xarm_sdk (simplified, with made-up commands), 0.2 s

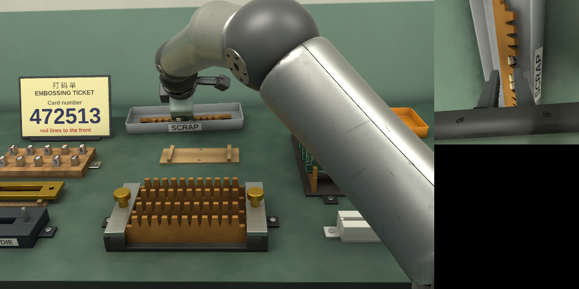R 715 383 842, 67 5 -74, -74 -5 -67, 18. Camera -205 260 1239, 88 5 -47, 4 -100 -3
arm.set_servo_cartesian([715.0, 383.2, 842.3, -137.8, 0.1, -85.8])
arm.set_gripper_position(143)

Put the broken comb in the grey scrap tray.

arm.set_servo_cartesian([703.4, 382.4, 868.4, -138.1, 0.1, -85.8])
arm.set_gripper_position(154)
